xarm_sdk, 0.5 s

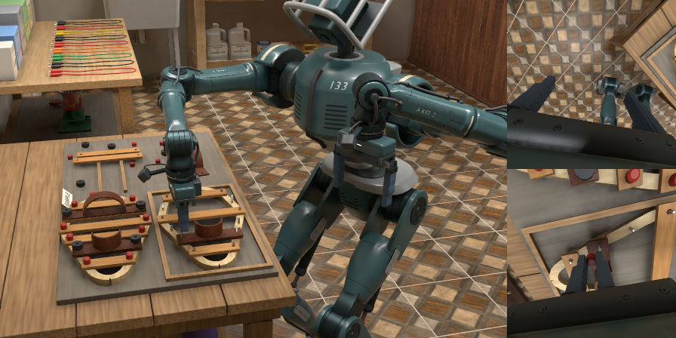R 529 -62 90, -1 1 -100, -48 -88 0, 15. L 380 343 274, 0 0 -100, 0 -100 0, 110. Base. Camera 1371 1055 855, -63 -66 -41, -72 69 0
right.set_servo_cartesian([528.6, -61.9, 90.0, -179.9, 0.7, -28.7])
right.set_gripper_position(113)
left.set_servo_cartesian([380.2, 342.6, 274.0, 179.9, -0.2, 0.0])
left.set_gripper_position(850)
base.move(0.0, 0.0, 0.0)

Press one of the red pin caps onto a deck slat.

right.set_servo_cartesian([536.7, -14.8, 72.4, -179.5, 0.5, -28.7])
right.set_gripper_position(3)
left.set_servo_cartesian([380.0, 342.3, 274.1, 179.8, -0.2, 0.0])
base.move(-0.1, -0.1, 0.0)
